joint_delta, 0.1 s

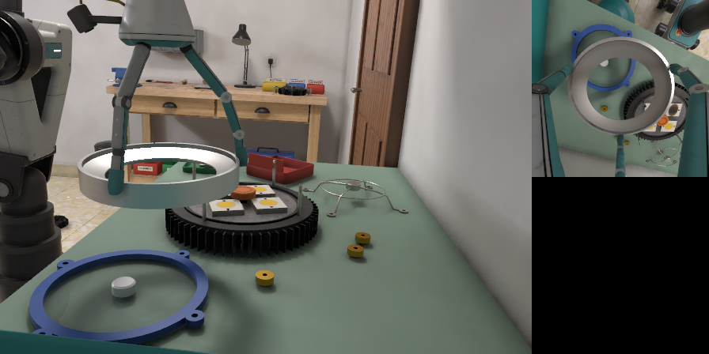R joints 128 79 -96 124 109 -106 -32, 453 -394 151, 1 1 -100, 18 98 1, 175, tips 0 -103 195, 89 52 195, -88 51 196. Torso joints 254. Base. Camera 612 -910 294, -5 96 -28, 100 7 4

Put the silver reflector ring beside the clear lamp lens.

R475586497510450489420500t502515505i481486507m516491506 B500500500
